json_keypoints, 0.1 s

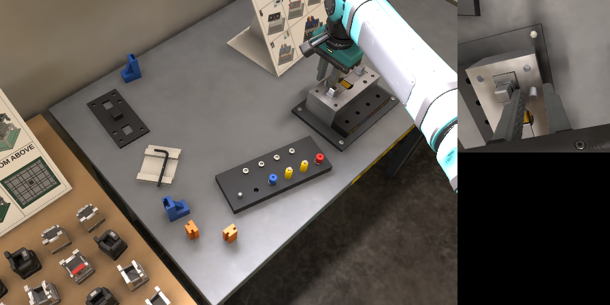R 636 -490 92, 1 0 -100, 98 -21 1, 23. Camera 428 200 823, 32 -44 -84, -81 -59 0
{"arm": {"points": [634.9, -490.0, 212.0, 614.4, -485.2, 91.9, 656.9, -494.5, 92.2]}}

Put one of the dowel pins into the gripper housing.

{"arm": {"points": [634.2, -486.3, 239.6, 613.5, -481.6, 119.5, 656.2, -490.9, 119.7]}}
